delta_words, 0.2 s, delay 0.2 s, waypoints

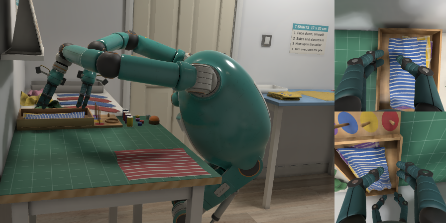R -343 313 1447, -24 96 -15, 32 -7 -94, 27, tips 0 -22 146, 12 22 147, -12 22 147. L -488 312 1405, -40 90 -19, -32 6 95, 27, tips 0 23 145, 12 -22 147, -12 -21 147. Base. Camera 412, 1 22 98, 100 -6 0

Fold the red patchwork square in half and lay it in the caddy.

R right 2 up 6 near 2 tipaway 0 close 1t500500500i500500499m500500500 L right 3 up 6 near 2 tipaway 0 open 1t500500500i500499499m500500500 B500499500
